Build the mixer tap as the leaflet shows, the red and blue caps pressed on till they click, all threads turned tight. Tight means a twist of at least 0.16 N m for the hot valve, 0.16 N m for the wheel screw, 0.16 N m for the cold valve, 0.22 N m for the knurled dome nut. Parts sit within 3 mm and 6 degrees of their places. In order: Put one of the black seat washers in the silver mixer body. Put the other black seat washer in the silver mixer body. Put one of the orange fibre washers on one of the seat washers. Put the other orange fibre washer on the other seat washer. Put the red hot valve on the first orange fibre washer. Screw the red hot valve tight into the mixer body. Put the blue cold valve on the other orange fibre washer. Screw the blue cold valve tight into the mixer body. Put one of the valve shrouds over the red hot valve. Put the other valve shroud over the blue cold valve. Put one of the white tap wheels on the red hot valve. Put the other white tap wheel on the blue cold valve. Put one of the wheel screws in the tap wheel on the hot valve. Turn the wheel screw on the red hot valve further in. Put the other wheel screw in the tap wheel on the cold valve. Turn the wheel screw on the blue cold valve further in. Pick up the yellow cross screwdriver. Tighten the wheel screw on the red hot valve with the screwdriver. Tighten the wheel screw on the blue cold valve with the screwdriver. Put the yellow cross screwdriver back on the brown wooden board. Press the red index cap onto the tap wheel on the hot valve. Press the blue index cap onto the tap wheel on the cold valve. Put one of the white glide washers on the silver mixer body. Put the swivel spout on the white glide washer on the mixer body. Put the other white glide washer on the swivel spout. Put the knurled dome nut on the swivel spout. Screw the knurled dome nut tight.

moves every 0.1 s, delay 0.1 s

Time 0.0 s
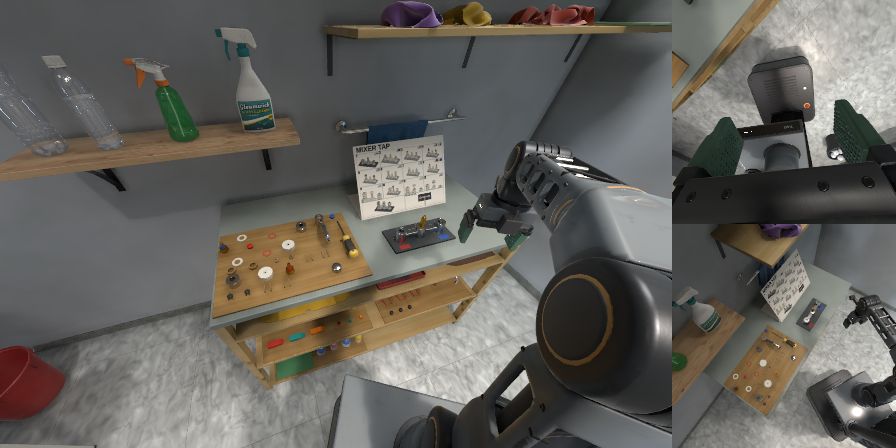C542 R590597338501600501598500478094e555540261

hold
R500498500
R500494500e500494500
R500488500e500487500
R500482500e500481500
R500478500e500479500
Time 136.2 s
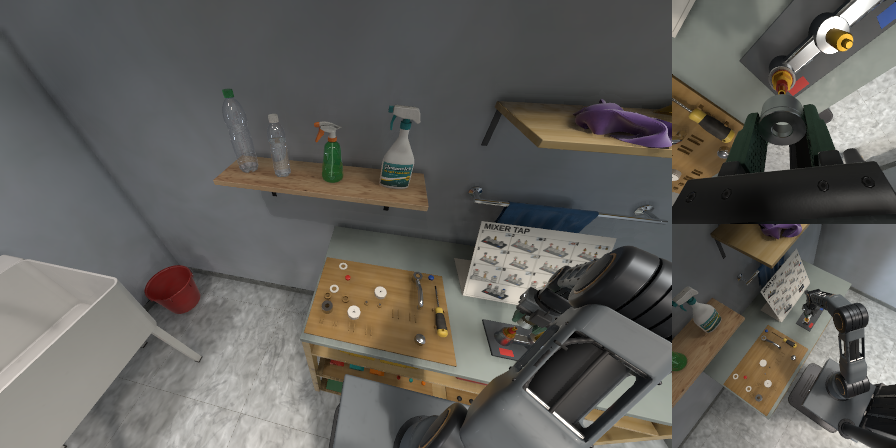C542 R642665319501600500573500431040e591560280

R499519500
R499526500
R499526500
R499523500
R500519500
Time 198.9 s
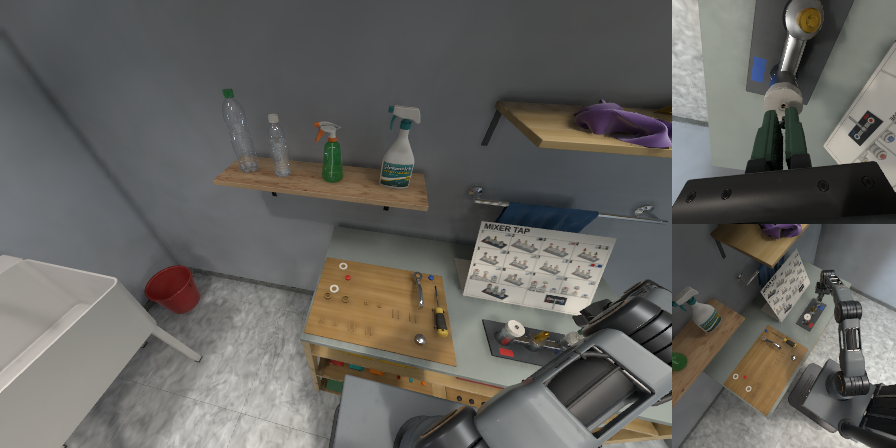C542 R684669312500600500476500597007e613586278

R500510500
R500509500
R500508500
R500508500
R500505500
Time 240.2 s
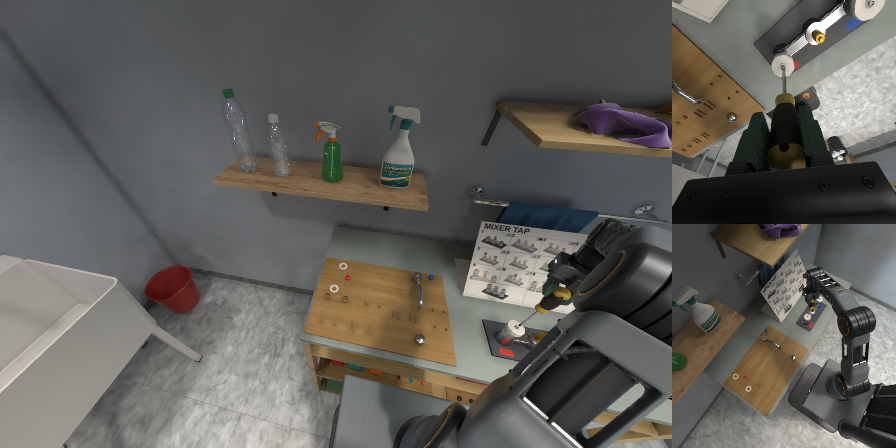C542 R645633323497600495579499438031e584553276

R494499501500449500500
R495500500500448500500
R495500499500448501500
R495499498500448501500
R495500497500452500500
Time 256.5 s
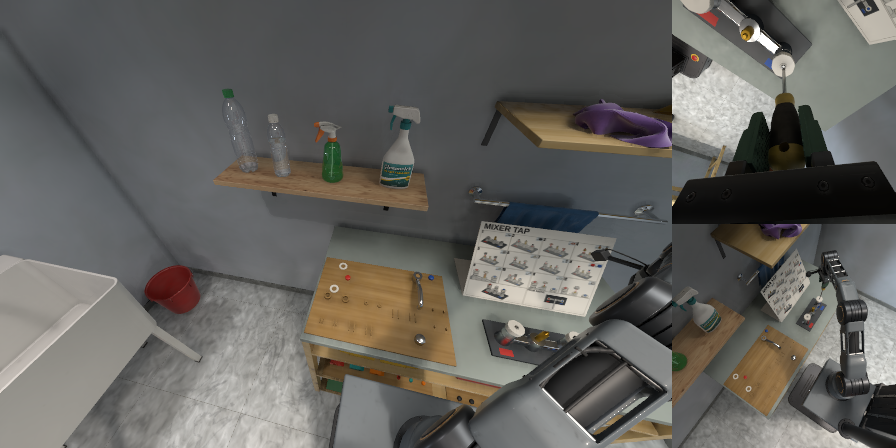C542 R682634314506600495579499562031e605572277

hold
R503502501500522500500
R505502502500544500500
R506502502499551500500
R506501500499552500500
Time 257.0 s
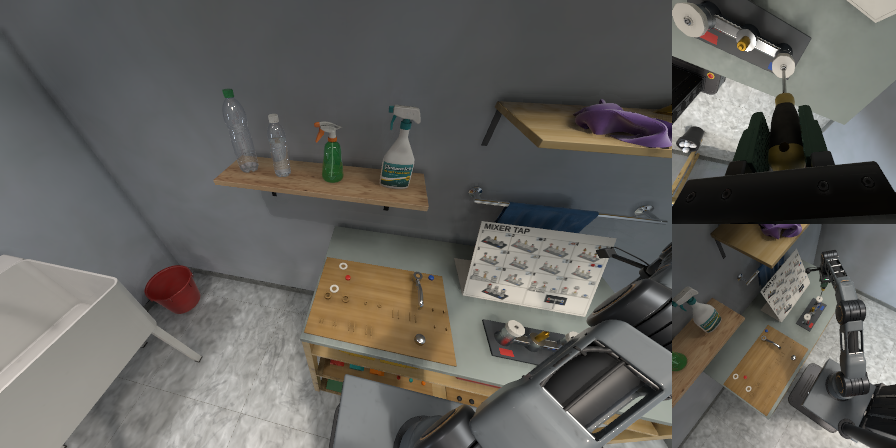C542 R683635315503600494594499534031e607575278

R506501499500553500500
R506501498500553500500
R505501497500552500500
R504501496500552500500
R503501495499552500500
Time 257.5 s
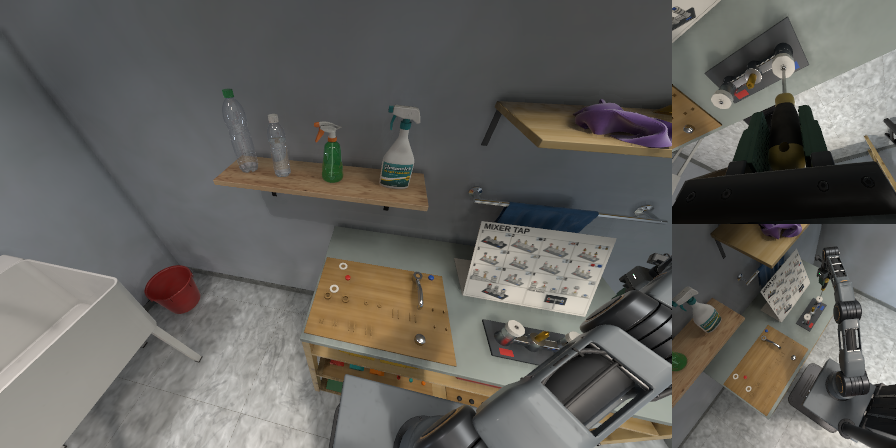C542 R686635314496600495580500441031e612584279

R503501495499552500500
R502501494500552500500
R500501494500552500500
R499501495499552500500
R499501495499551500500
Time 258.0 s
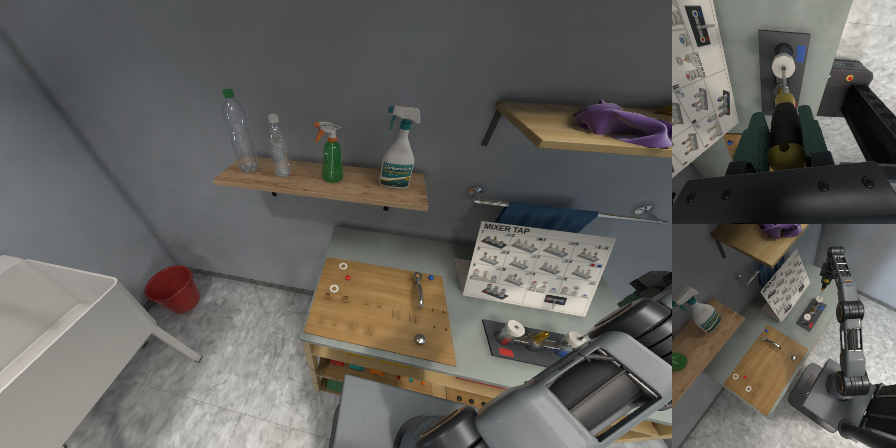C542 R687635311493600501495501400031e613584276

R498501495500551500500
R497501495500552500500
R496501497499552500500
R495501498499552500500
R495501499500552500500
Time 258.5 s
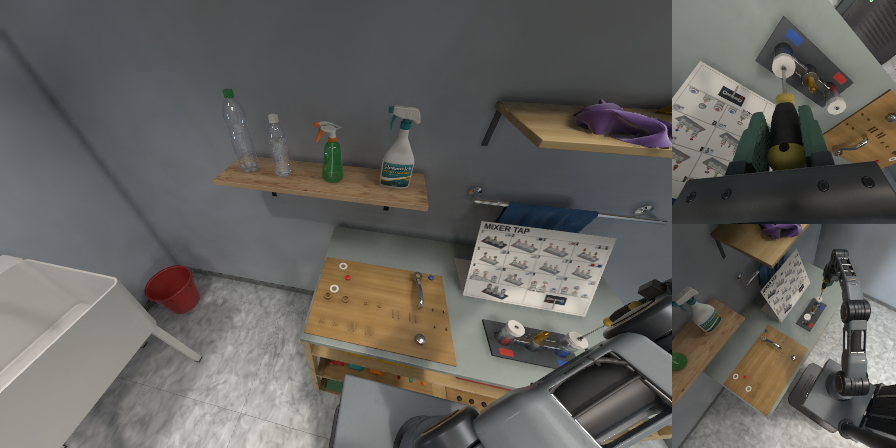C542 R686635309496600507414500449031e610576273

R495501500500551500500
R495501501500551500500
R495501502500552500500
R495501503500552500500
R496501504500548500500
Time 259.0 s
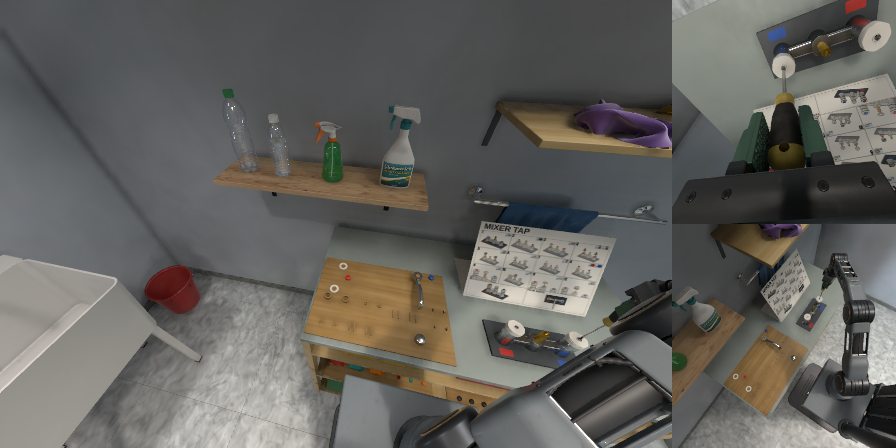C542 R683635309503600507410500543031e605568272

R498499502500530500500
R500496501
R501494500
R500493500500497500500
R502496499500479500500
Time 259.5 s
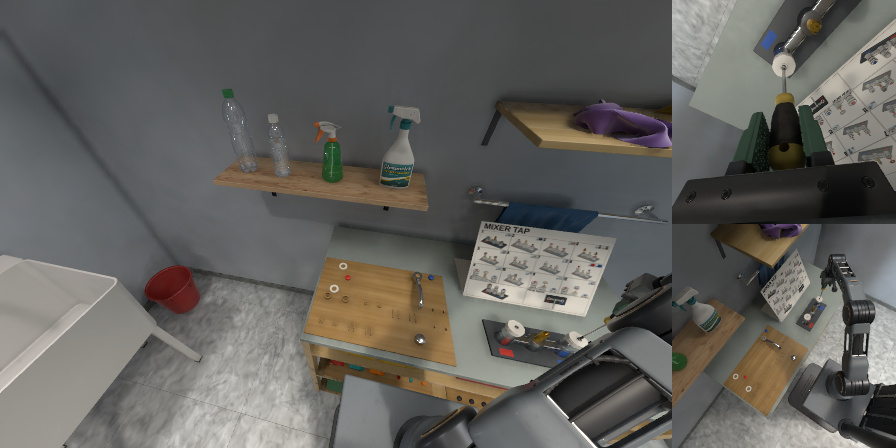C542 R682634310506600505438500579031e603567272

R504498497500458500500
R505499497500450500500
R505500498500449500500
R505500499500448500500
R506500500500448500500
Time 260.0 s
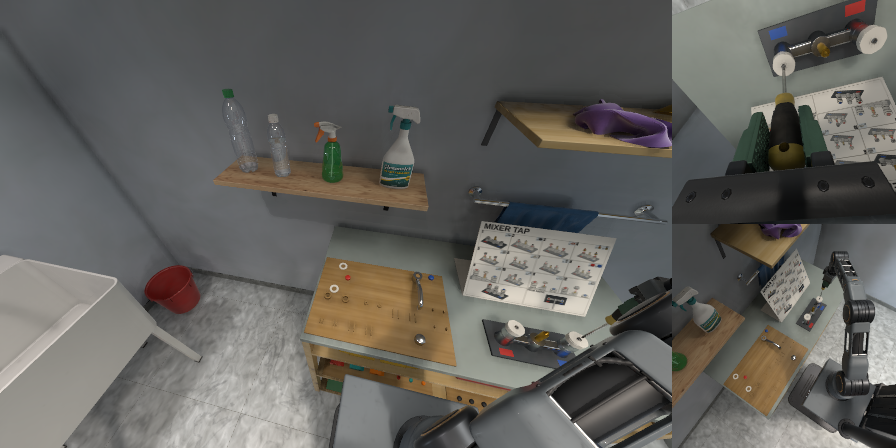C542 R684633309502600507402500520031e606569272

R506500501500448500500
R505500502500448500500
R504500503501449500500
R503500504501448500500
R503500505500448500500
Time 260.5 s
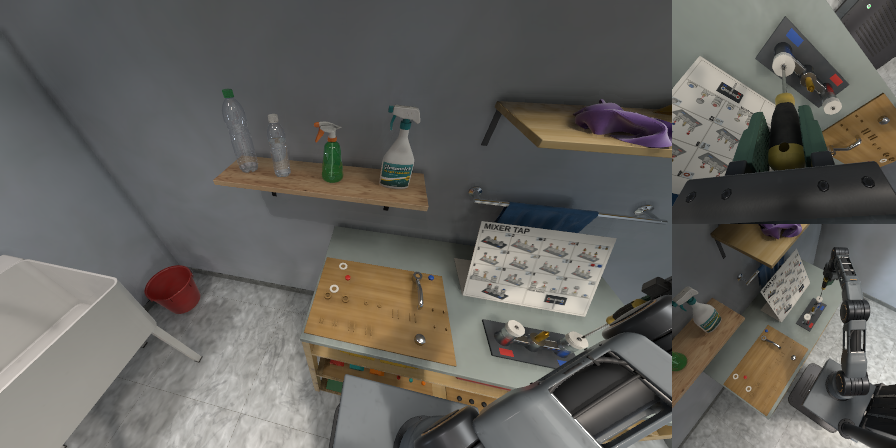C542 R686633309495600505429500429031e611578274

R502500506500448500500
R501500506500449500500
R500500505500449499500
R499500505500448500500
R498499505500448500500
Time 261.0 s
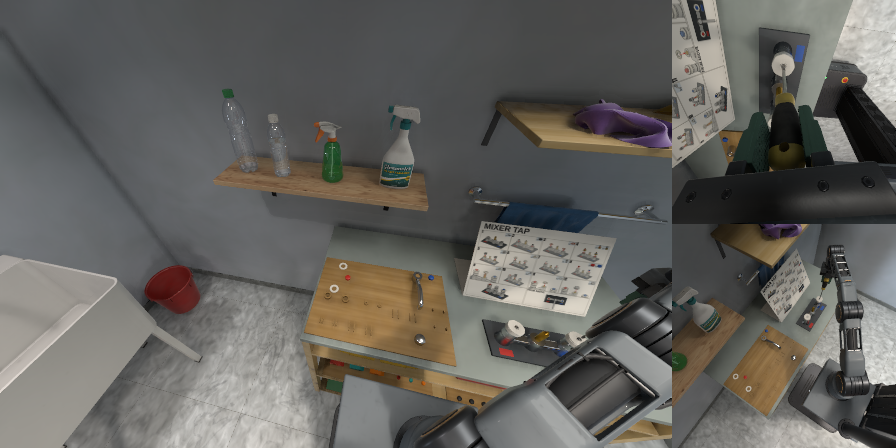C542 R687633312493600498519500402031e614585277

R497500505500448500500
R495500504500448500500
R495499503501449500500
R495499502500449500500
R494499500500448500500
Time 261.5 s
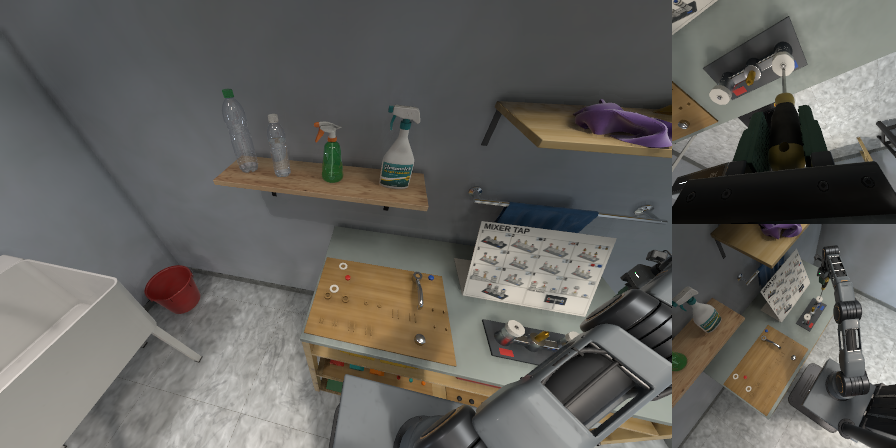C542 R685633315498600494592499462031e611582279

R494499500500448500500
R494499499500448500500
R495500498500452500500
R497502498500470500500
R499504499
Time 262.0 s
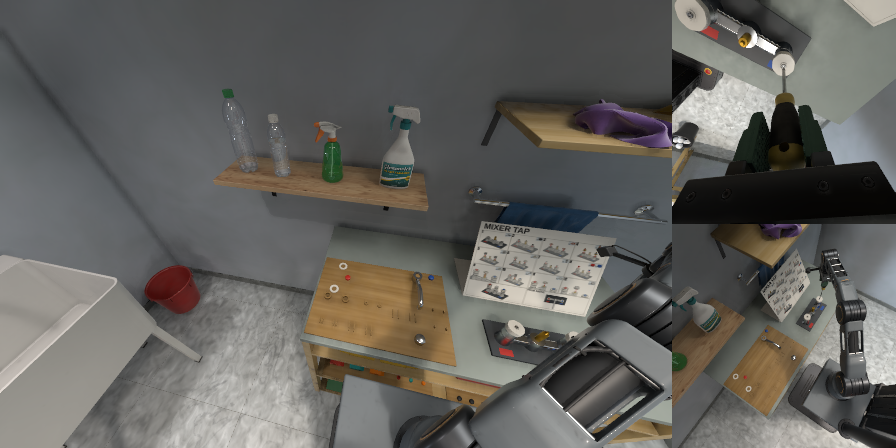C542 R682633314505600494584499554031e606573278

R500506500
R500506500500500500500
hold
R500502500
hold
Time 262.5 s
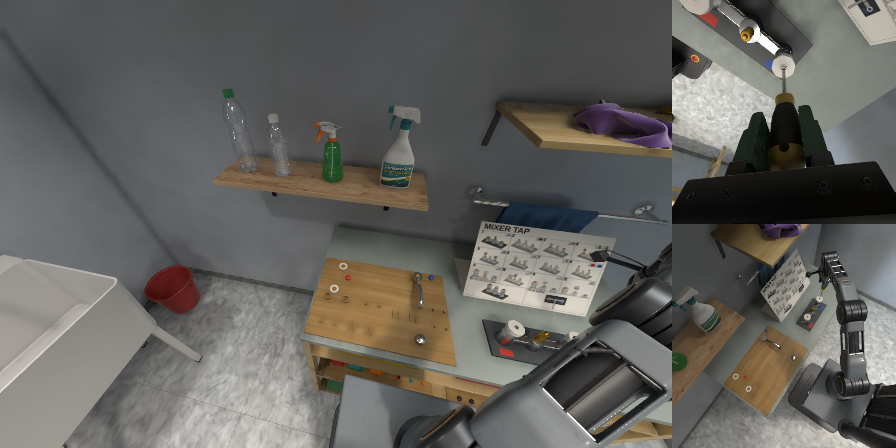C542 R682635314505600495579499561031e606573277

hold
R502502501500521500500
R505502502500542500500
R506502502500549500500
R506502501500550500500
R506502499500551500500
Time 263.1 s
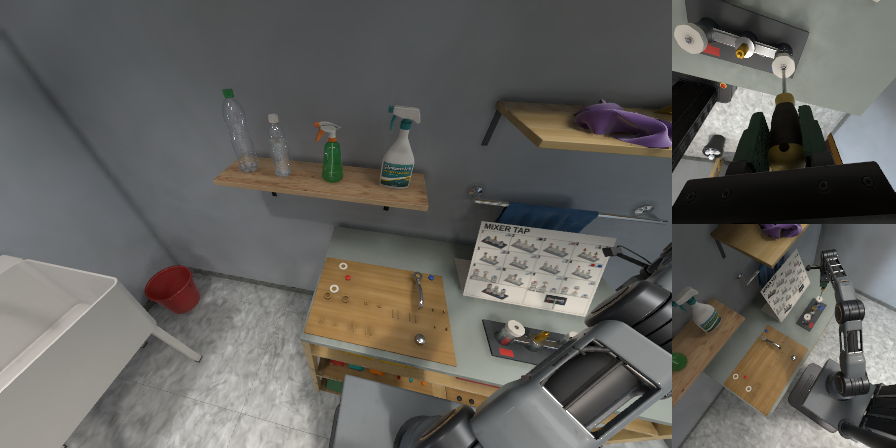C542 R683635315503600494596499526031e608577279

R506501498500551500500
R505501497500550500500
R504501497500550500500
R504501496499550500500
R503501496499550500500
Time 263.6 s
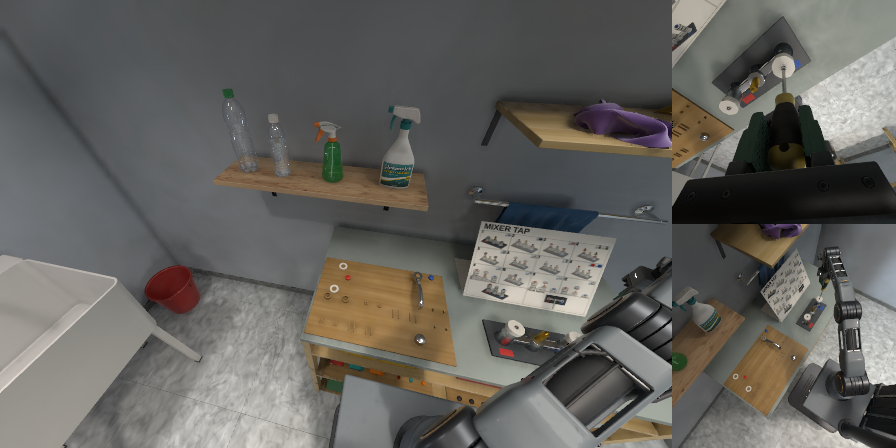C542 R686635314495600495572500430031e613584279

R502501495500550500500
R501501494500548500500
R501501496500537500500
R500501498499524500500
R500501498499519500500
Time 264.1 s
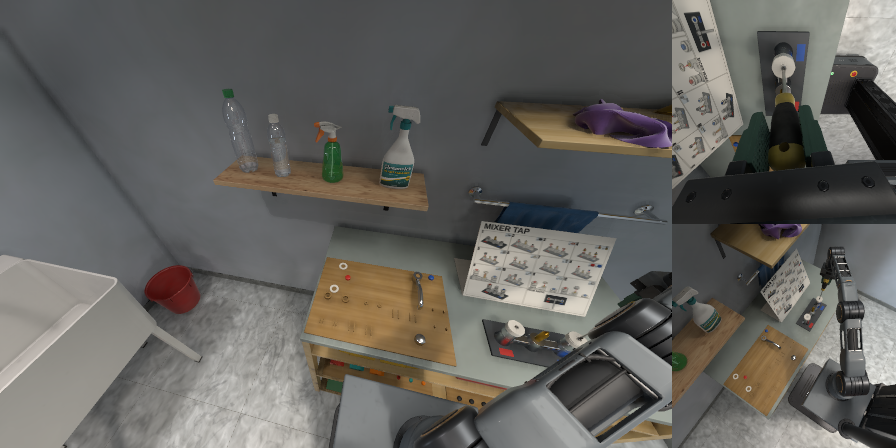C542 R687635311493600501493500400031e614584276

R500501498500518500500
R500501498500518500500
R499501498500518500500
R499501498500518500500
R499501498500518500500
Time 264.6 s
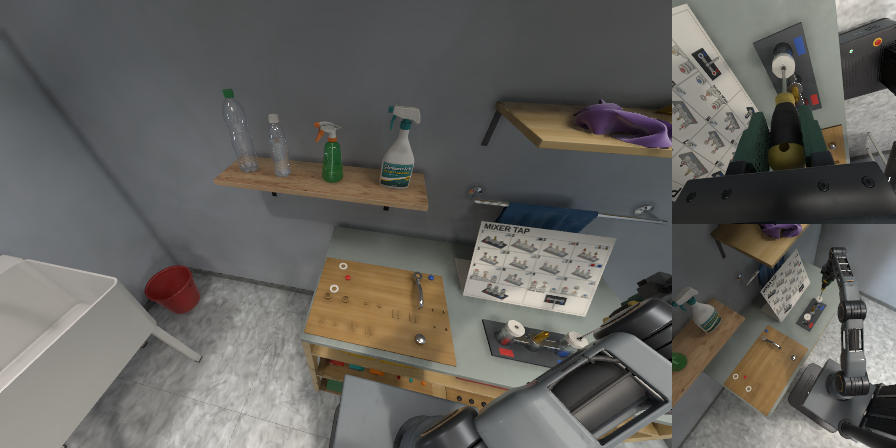C542 R687635310493600503459500409031e613581275

R499501499499518500500
R499501499499518500500
R499501499500518500500
R499501498500518500500
R498501499500518500500
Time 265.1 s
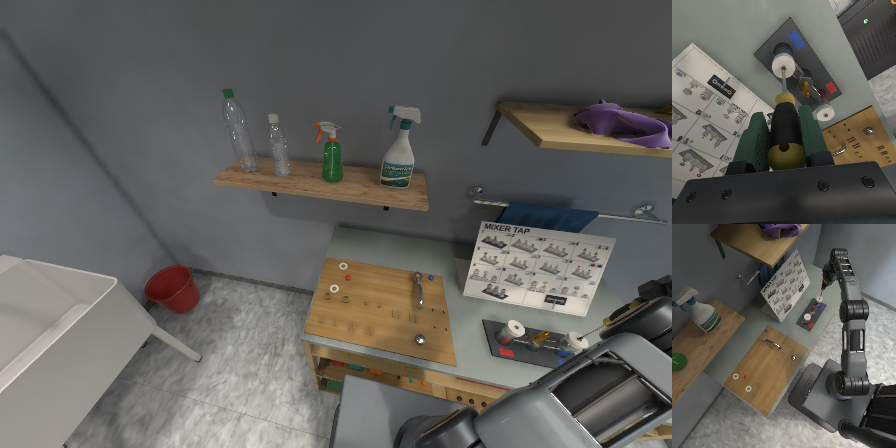C542 R687635309495600505430500428031e612578274

R498501499499518500500
R498501499499518500500
R498501499500518500500
R498501499500518500500
R498501500499518500500
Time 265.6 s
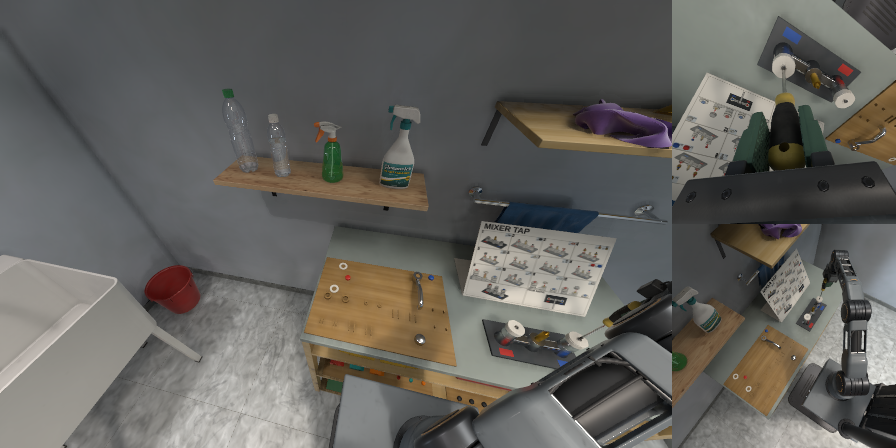C542 R685635309497600507410500457031e610575273

R498501500499518500500
R498501500500518500500
R498501499500518500500
R499501500500519500500
R498501500500519500500
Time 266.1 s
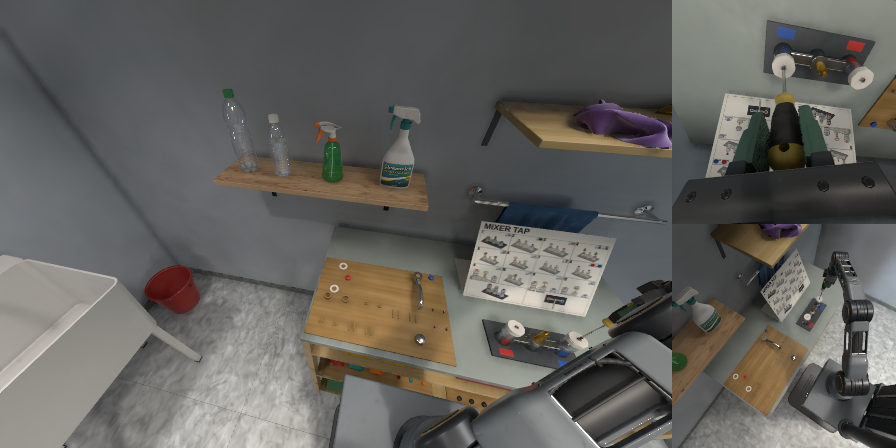C542 R684635309500600508401500490031e608572272

R498501500499518500500
R501500500500496500500
hold
hold
hold
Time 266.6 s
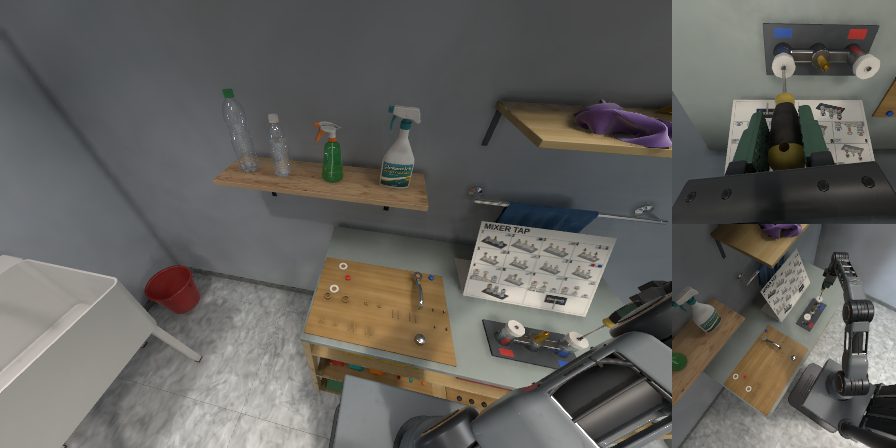C542 R684635308500600508400500501031e607571272

hold
R498491502499494500500
R493483505499488500500
R480485512499479500500
R469494519499471500500
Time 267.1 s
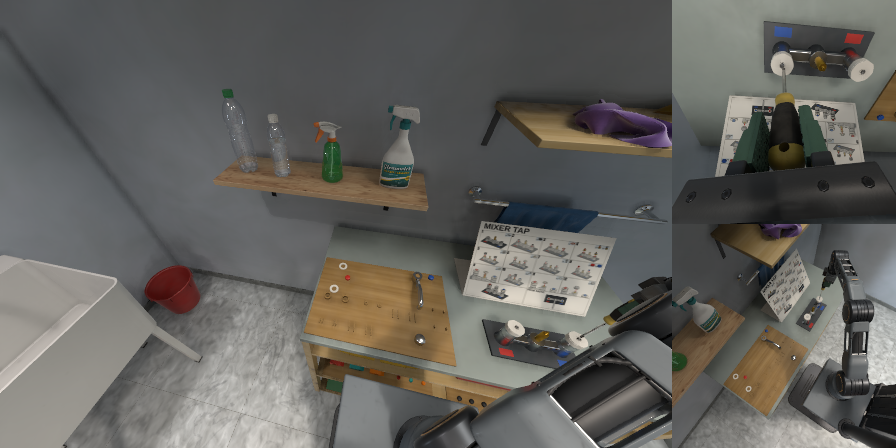C542 R683632309499600507400500492031e606570272

R464501523498466499500
R463506524498464499500
R463509524499464500500
R463511524499464500500
R463512524499464499500
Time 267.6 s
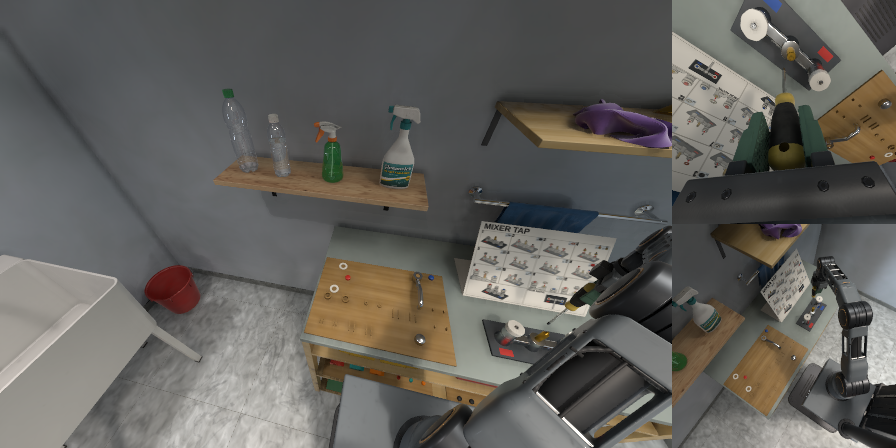C542 R664633321498600503425500434031e596562276

R463512524499464498500
R463511524499464498500
R463511524500464499500
R463512524500464500500
R463511524500464500500
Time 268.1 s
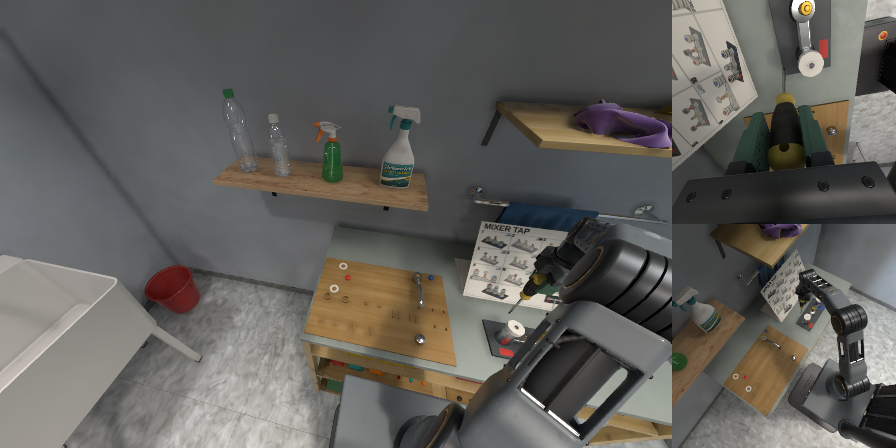C542 R644639335500600500484500401031e586557282

R463511525500464500500
R463512524500464501500
R463512524500464501500
R464512524501464500500
R463512524501464500500
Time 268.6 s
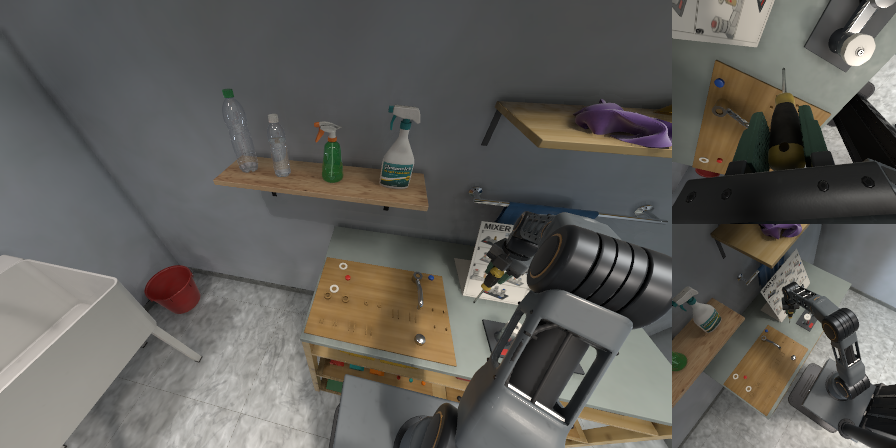C542 R623646348500600500551499414031e579557288

R463513524500464501500
R466514523500466501500
R469516521500468500500
R478516514500474500500
R488514508500483500500
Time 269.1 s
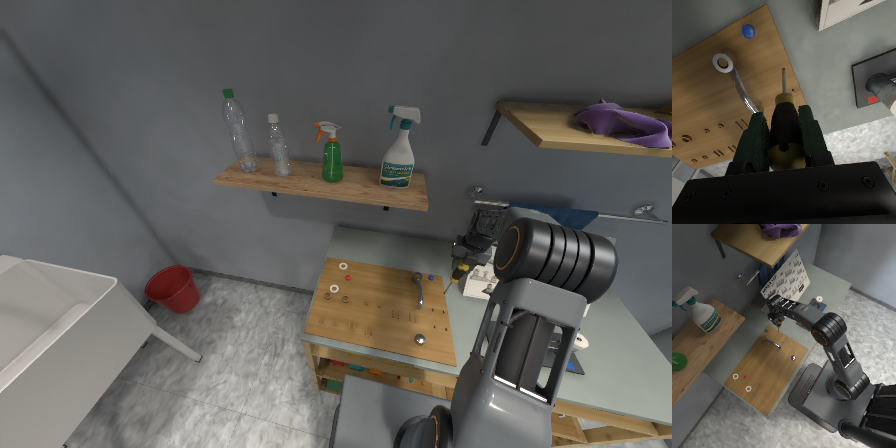C542 R604654361500600500593500463031e572560296

R496508503501492501500
hold
R500499500500500500500
hold
R500500500500500500508
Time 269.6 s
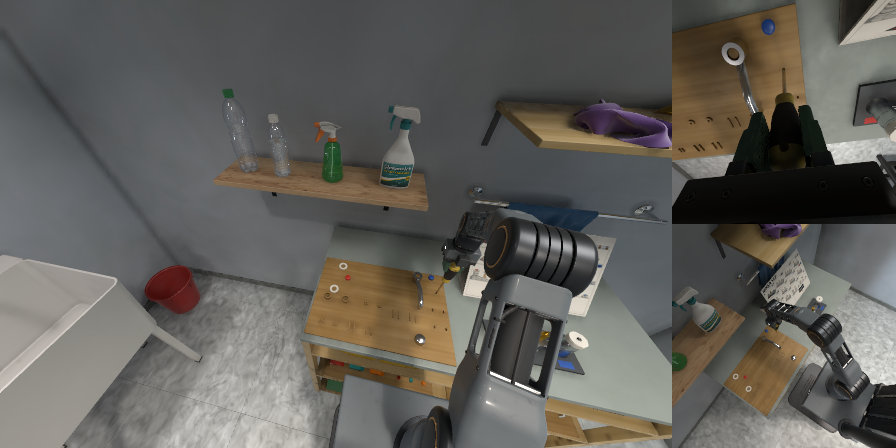C542 R601658363500600500598500479031e572562298

R500501501
R501501502
R501501502
R500502500
R499502495
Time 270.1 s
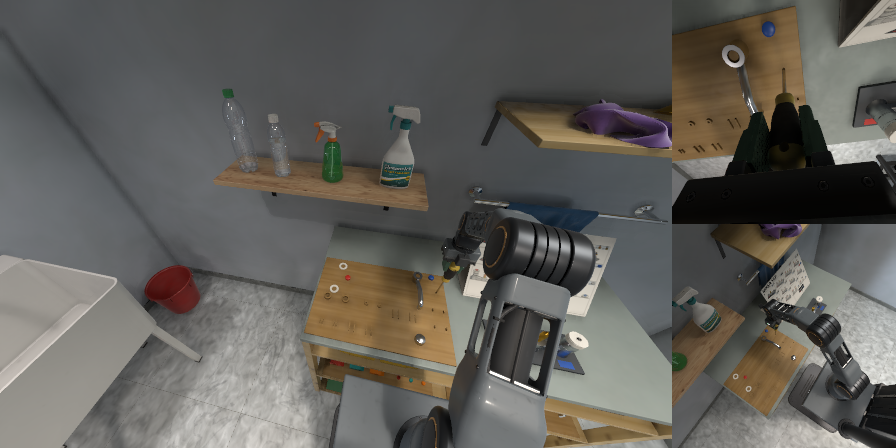C542 R601658364500600500598500479031e572563299

R498502489
R496504481499500500508
R494506474
R493510468
R493514465
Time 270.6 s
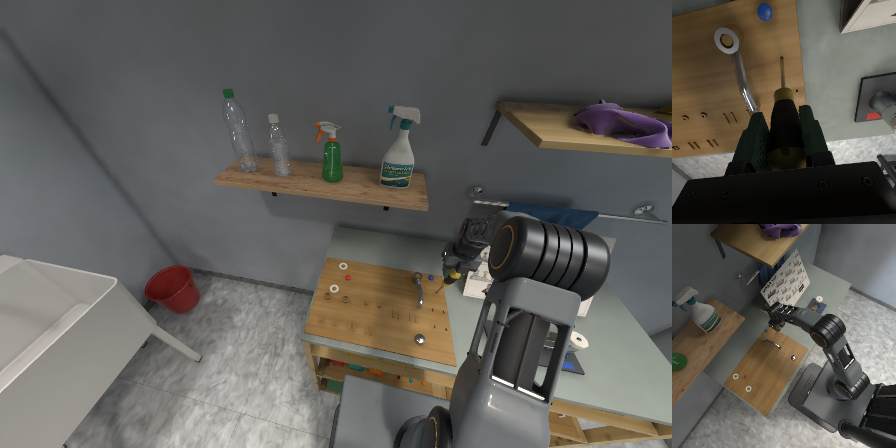C542 R600660357500600501598500479032e571559295

R494515468
R495516473
R495519479
R496523484
R497530489
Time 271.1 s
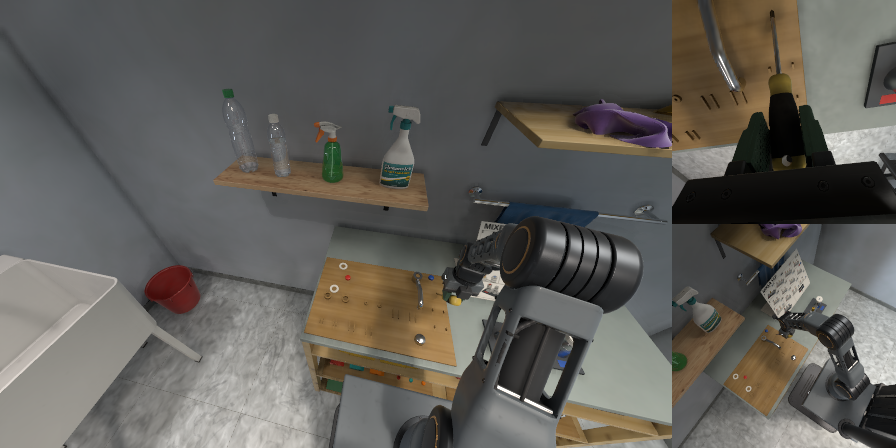C542 R596668341500600501598500479032e570555290

R498536493
R499539497
R500539499
R500535500
R500529500
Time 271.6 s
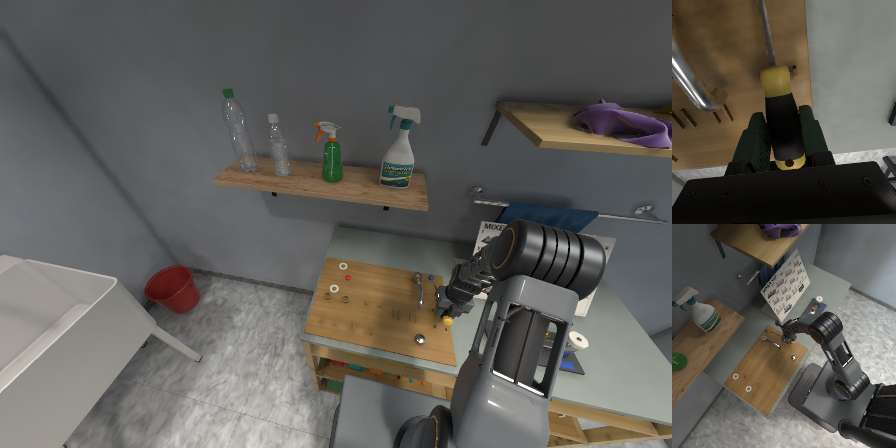C542 R595685338500600500598500479032e575565299

R500521500
R500514500
hold
R500505500
hold
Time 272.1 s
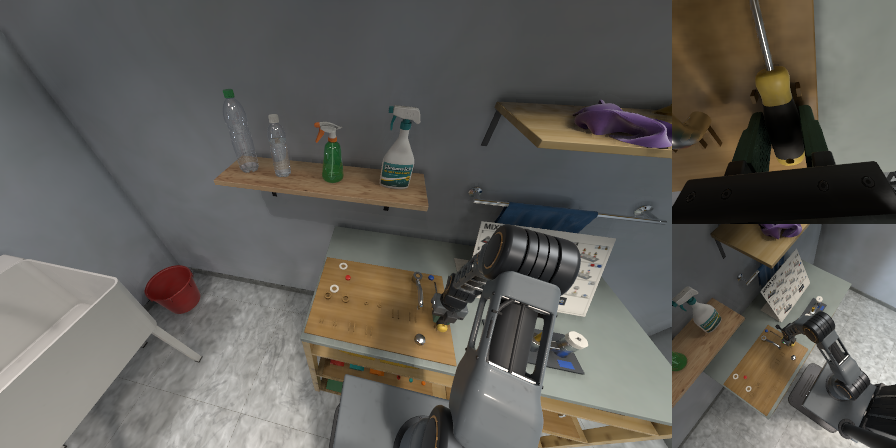C542 R595697338500600500598500479032e578571304

hold
R500500500
hold
hold
hold
R500500500500500500512
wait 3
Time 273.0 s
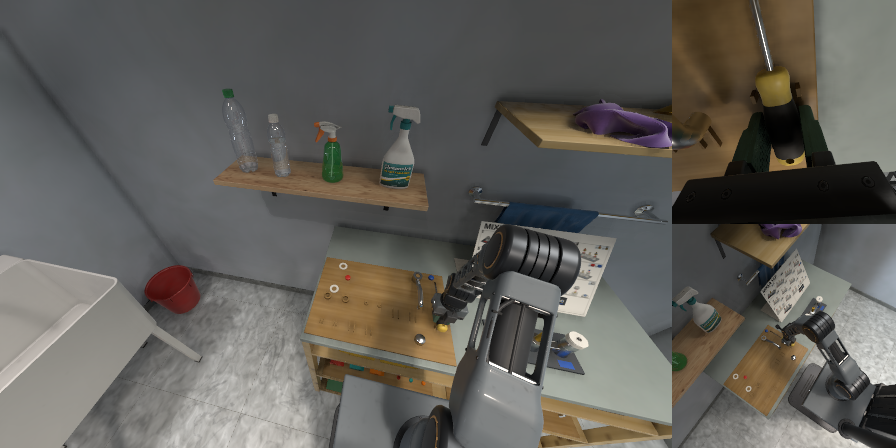C542 R595696338500600500598500479032e578571303

hold
hold
R500497500
R500488500
R498479500500500500488
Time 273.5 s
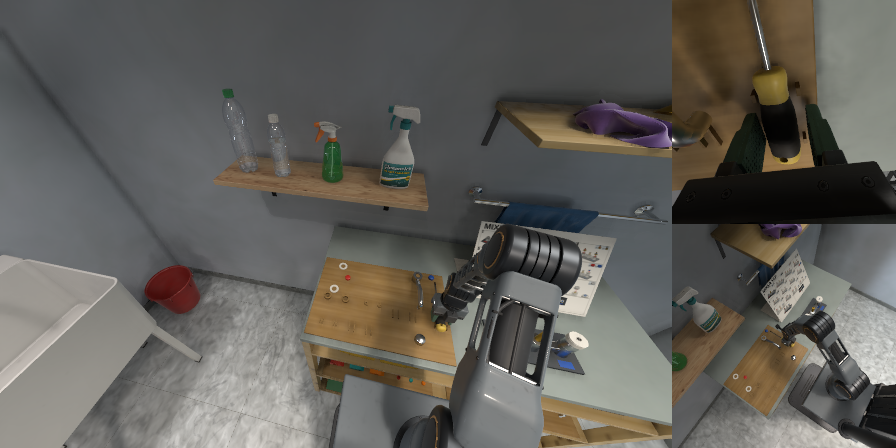C542 R595695338500600500598500479044e577571303

R495471503
R488470507
R478475512500499500500
R469482517
R461489522
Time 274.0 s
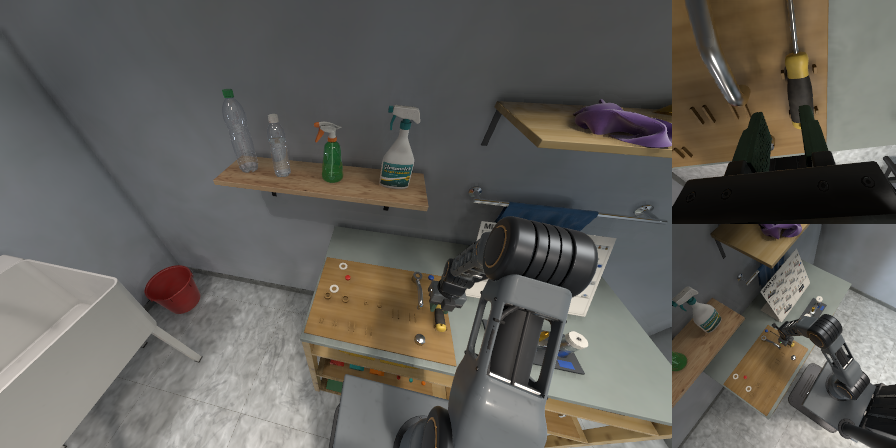C542 R588681342500600500598500480032e571562298

R457494524
R455499524500499500500
R454502525
R454504525
R454506525500499501500
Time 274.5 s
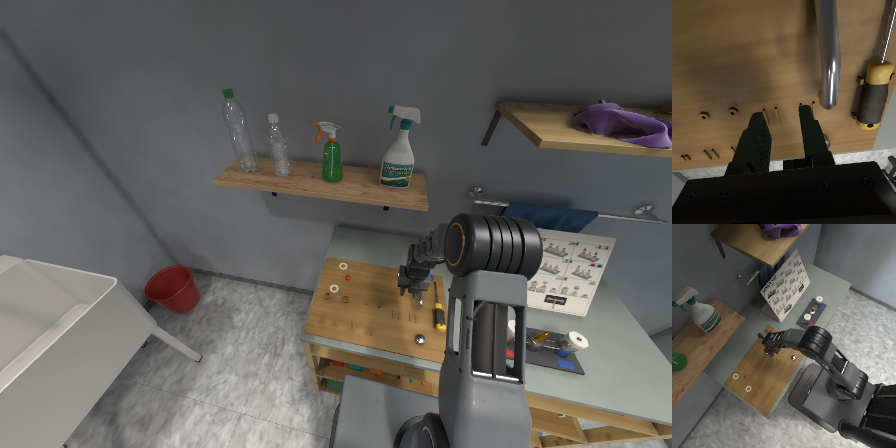C542 R564680355501600500598499480032e558562302

R454507525
R455507525500499500500
R455507524
R455508524
R455508525501499501500
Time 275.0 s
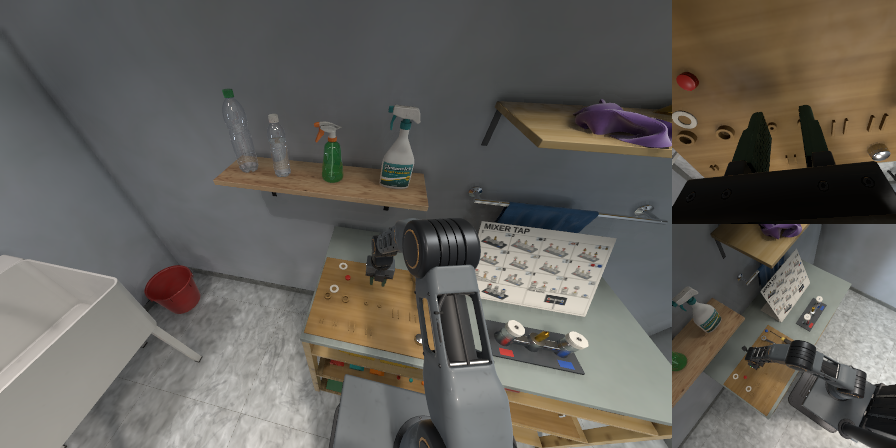C542 R539683368501600500598499482032e544571310

R455509525
R457511523500499500500
R464513519
R477514513
R488513507
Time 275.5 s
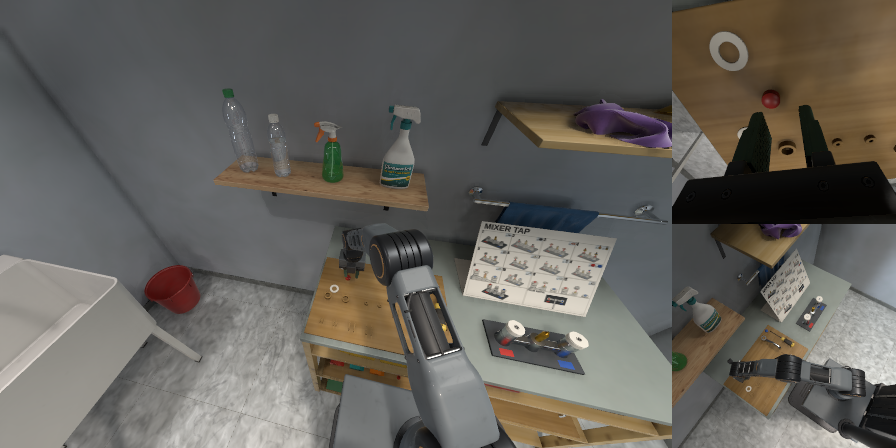C542 R517689380501600499599499483032e532584316

R495507503
hold
hold
R501500500
hold
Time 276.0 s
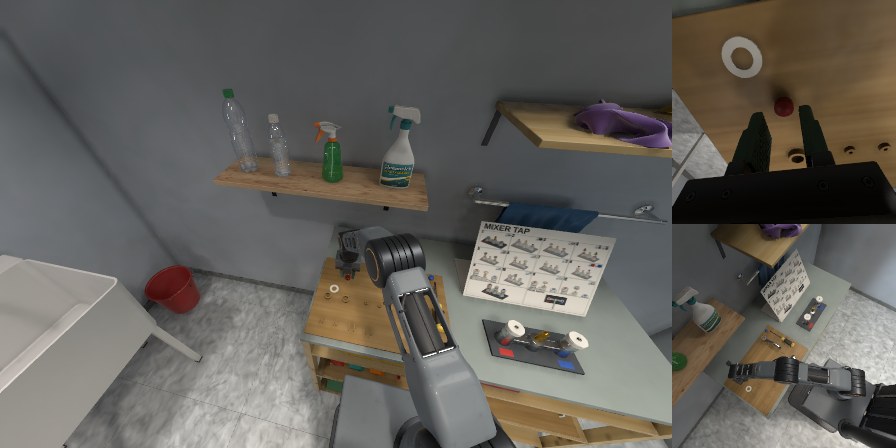C542 R515692381501600500599499483032e530589318

hold
R501500500
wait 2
R500506500
R499512501
R499514501
R500512500
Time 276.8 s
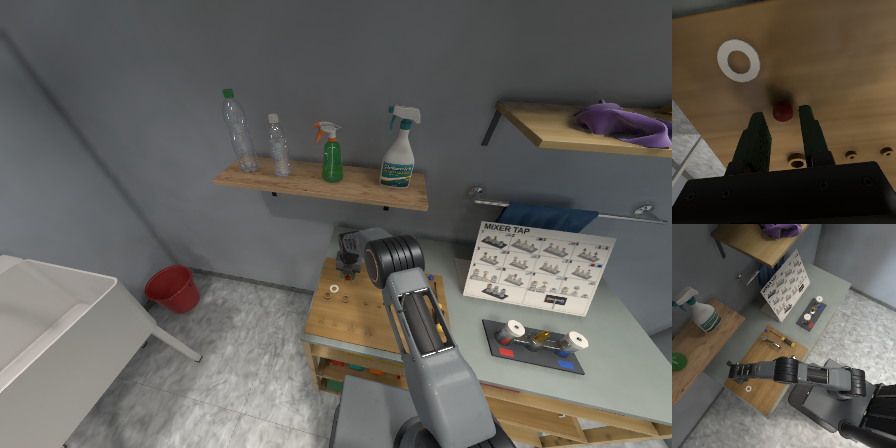C542 R515694382501600500599499483032e530591318

R500509500
R500505500501500501500
hold
hold
hold
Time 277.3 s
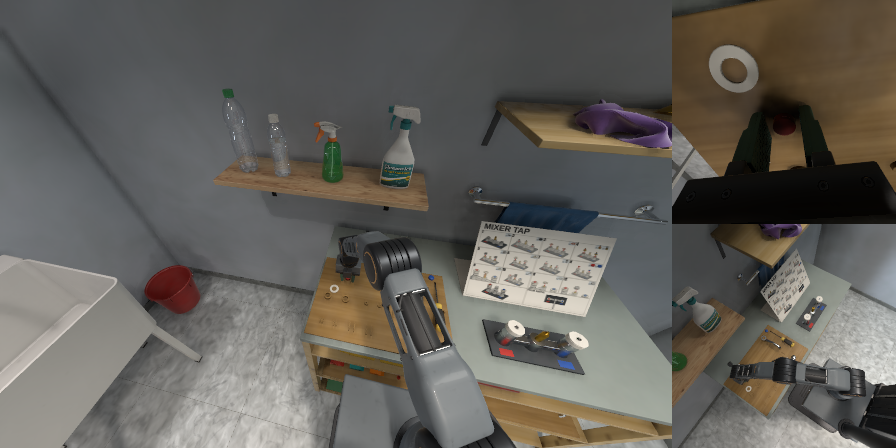C542 R515698382500600501599500483032e530593319

R500500500500500500479
R500501500
hold
hold
hold
hold
